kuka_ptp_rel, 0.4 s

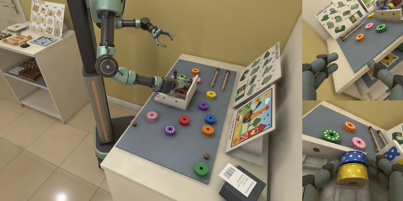R joints -20 29 89 103 -36 -30, 451 -281 61, 70 56 -45, 72 -53 45, 47, tips 0 -31 145, 12 31 146, -12 35 147. L joints -19 15 107 77 -48 -18, 451 137 145, 60 -71 -37, -76 -36 -54, 55, tips 0 37 145, 12 -35 146, -12 -36 147. Torso joints 907. Base. Camera 42 -1211 782, 16 74 -66, 98 -21 0

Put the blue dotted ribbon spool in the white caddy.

R: GRIP(45.5)
R: SET_thumb({thumb_x 0.0, thumb_y -10.1, thumb_z 2.0})
R: SET_index({index_x 0.0, index_y 3.1, index_z 0.6})
R: SET_middle({middle_x 0.0, middle_y 14.8, middle_z 2.8})
L: GRIP(55.1)
